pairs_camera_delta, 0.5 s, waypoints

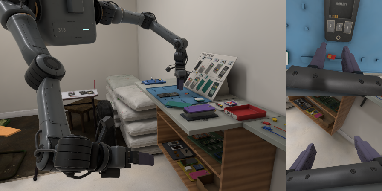R -23 190 602, 61 31 73, 79 -25 -55, 94. L 247 -53 1415, 3 96 28, -14 -27 95, 39. Base. Camera 412, -3 -96 -28

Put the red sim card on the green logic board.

R: position x=+0 y=+0 z=+0 | L: position x=+34 y=+9 z=+7 rotation rx=+0.4 ry=+2.5 rz=+0.5 | base forward=+0 left=+0 turn_left=+0.0
